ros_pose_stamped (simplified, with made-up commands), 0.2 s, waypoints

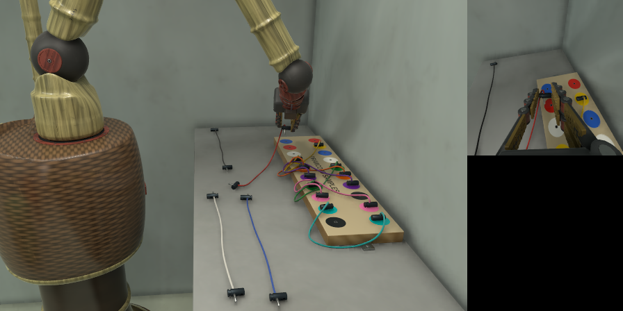R 646 -25 108, 32 68 -66, 90 -44 -2, 28. Base. Camera 56 -1056 475, 35 86 -37, 93 -37 0
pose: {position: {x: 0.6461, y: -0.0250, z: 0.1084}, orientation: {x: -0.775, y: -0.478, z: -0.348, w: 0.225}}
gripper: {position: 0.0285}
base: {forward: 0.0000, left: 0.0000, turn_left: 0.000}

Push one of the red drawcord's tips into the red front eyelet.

pose: {position: {x: 0.6650, y: -0.0175, z: 0.0813}, orientation: {x: -0.774, y: -0.472, z: -0.357, w: 0.224}}
gripper: {position: 0.0268}
base: {forward: 0.0001, left: 0.0000, turn_left: 0.000}
